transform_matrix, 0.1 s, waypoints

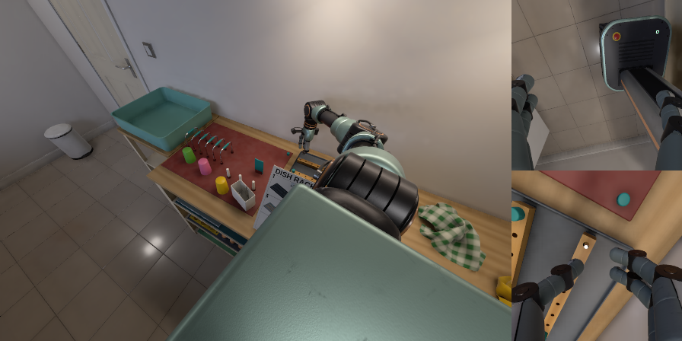R 330 -738 952, 0 0 -100, 63 -78 0, 27, tips 0 -23 145, 12 22 147, -12 22 146. L 145 258 868, -5 -4 -100, -15 -99 4, 126, tips 0 75 145, 12 -74 147, -12 -74 147. Base. Head -50 51. Camera 93 -61 1602, 40 -48 -78, -77 -64 0
right matrix: 0.779 0.627 0.003 0.330 0.627 -0.779 0.001 -0.738 0.003 0.001 -1.000 0.952; gripper: 0.027; thumb: 0.000 -0.023 0.145; index: 0.012 0.022 0.147; middle: -0.012 0.022 0.146
left matrix: 0.987 -0.155 -0.048 0.145 -0.157 -0.987 -0.036 0.258 -0.042 0.043 -0.998 0.868; gripper: 0.126; thumb: 0.000 0.075 0.145; index: 0.012 -0.074 0.147; middle: -0.012 -0.074 0.147
base: 0.000 0.000 0.000
head: -0.880 0.889

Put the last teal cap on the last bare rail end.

right matrix: 0.773 0.634 -0.001 0.334 0.634 -0.773 -0.001 -0.740 -0.001 0.000 -1.000 0.950; index: 0.012 0.022 0.146
left matrix: 0.987 -0.157 -0.042 0.148 -0.158 -0.987 -0.033 0.258 -0.036 0.039 -0.999 0.868
base: 0.052 0.004 0.024
head: -0.866 0.888
